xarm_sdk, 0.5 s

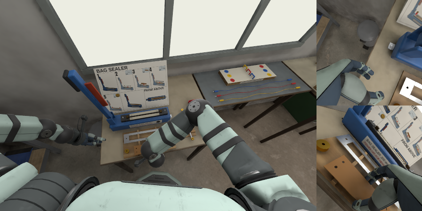R 316 67 30, 0 4 -100, 96 26 1, 47, tips 13 6 105, 20 66 106, 5 66 105, -8 35 51. L 316 317 94, 10 -76 -64, -11 -65 75, 39, tips 13 -13 104, 20 -65 105, 5 -65 105, -8 -34 56. Base. Head 4 57. Camera 124 8 757, 54 4 -84, 7 -100 0
right.set_servo_cartesian([315.6, 67.4, 29.7, 179.5, -2.4, 105.2])
right.set_gripper_position(495)
right.move_thumb(12.9, 6.2, 104.8)
right.move_index(20.0, 65.9, 105.7)
right.move_middle(5.5, 65.6, 105.2)
right.move_ring(-8.2, 34.9, 51.0)
left.set_servo_cartesian([315.9, 316.9, 93.6, 130.6, -8.9, 0.3])
left.set_gripper_position(416)
left.move_thumb(12.8, -13.3, 104.4)
left.move_index(20.0, -65.4, 105.4)
left.move_middle(5.3, -65.3, 105.1)
left.move_ring(-8.5, -33.8, 55.5)
base.move(0.0, 0.0, 0.0)
head.move(4.0, 56.9)

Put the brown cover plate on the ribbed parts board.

right.set_servo_cartesian([312.5, 67.0, 21.2, 179.4, -2.8, 104.7])
right.set_gripper_position(336)
right.move_thumb(13.9, 11.2, 104.8)
right.move_index(19.9, 64.1, 105.6)
right.move_middle(5.4, 63.1, 104.7)
right.move_ring(-8.1, 34.5, 51.3)
left.set_servo_cartesian([315.8, 317.1, 93.5, 130.6, -8.8, 0.3])
left.set_gripper_position(419)
left.move_thumb(12.9, -13.2, 104.3)
left.move_index(19.7, -65.2, 105.1)
left.move_middle(5.3, -64.8, 104.9)
left.move_ring(-8.5, -33.8, 55.6)
